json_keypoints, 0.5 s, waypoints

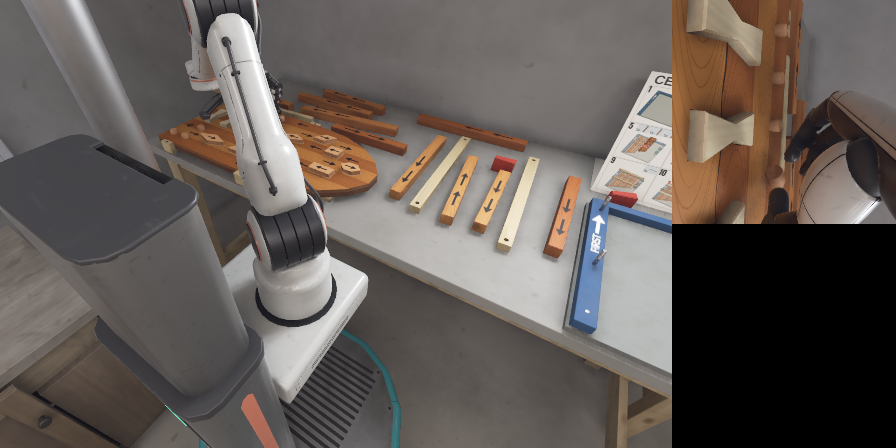R 538 432 915, 47 -56 -68, 77 64 0, 20, tips 24 38 154, 24 96 156, 9 62 105, -14 58 94, -30 55 85. Base. Camera -234 -299 1409, 60 41 -69, 55 -83 -1
{"arm": {"points": [481.8, 499.3, 996.7, 522.6, 419.3, 914.6, 553.5, 445.1, 914.7], "thumb": [24.3, 37.5, 154.5], "index": [24.2, 96.3, 156.3], "middle": [9.0, 61.9, 105.5], "ring": [-14.0, 57.5, 93.7], "little": [-30.1, 55.3, 84.9]}, "base": [0.0, 0.0, 0.000]}

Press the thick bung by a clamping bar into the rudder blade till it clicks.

{"arm": {"points": [481.7, 498.9, 986.0, 522.5, 418.7, 903.9, 553.9, 445.0, 904.0], "thumb": [24.3, 37.1, 154.4], "index": [23.8, 95.7, 156.2], "middle": [9.0, 61.9, 105.6], "ring": [-14.1, 57.6, 93.8], "little": [-30.6, 55.6, 84.5]}}
